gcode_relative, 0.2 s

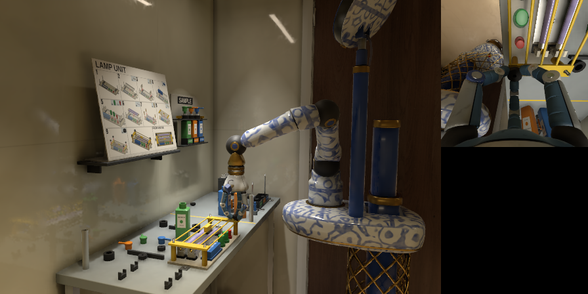R 345 344 80, 0 0 -100, 87 -49 0, 20, tips 0 -18 146, 16 9 146, -16 9 146. Base. Camera -33 1514 430, 35 -93 -8, -94 -35 0

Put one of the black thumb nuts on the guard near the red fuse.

G91 G1 X0.1 Y0.6 Z-0.3 A-0.4 B0.0 C-24.1 S5.1
